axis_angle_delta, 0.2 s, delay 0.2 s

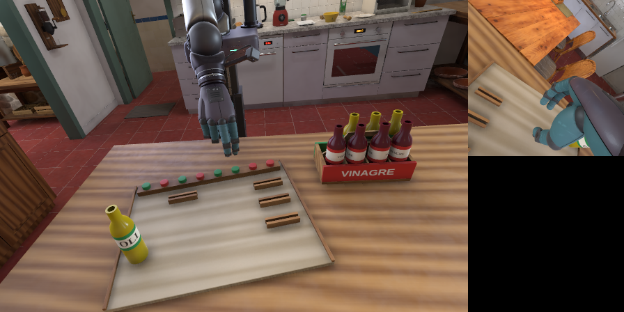R 639 92 246, 0 1 -100, 98 19 0, 38, tips 15 20 124, 23 73 125, 6 73 126, -10 40 66, -22 39 59. Base. Camera 1122 165 559, -81 -11 -58, -5 99 -12

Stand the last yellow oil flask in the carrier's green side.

position: 5.7 -10.8 0.1; rotation: 0.00 0.02 -1.00 11.4; gripper: 3.8; thumb: 0.0 0.0 0.0; index: 0.0 0.0 0.0; middle: 0.0 0.0 0.0; ring: 0.0 0.0 0.0; little: 0.0 0.0 0.0
